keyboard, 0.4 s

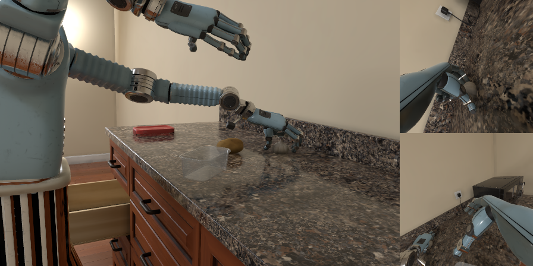R 42 -53 822, 29 65 70, 92 2 -40, 108, tips 16 23 126, 25 155 127, 7 155 127, -11 156 122, -28 156 103. L 281 254 1124, 17 89 42, -96 5 27, 75, tips 16 -43 128, 26 -135 128, 7 -134 127, -10 -63 71, -21 -61 62. Camera 1182, 0 19 98, 100 -3 0

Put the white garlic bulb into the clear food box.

L> f8 x2 thumb 0 1 -1 little 0 0 1
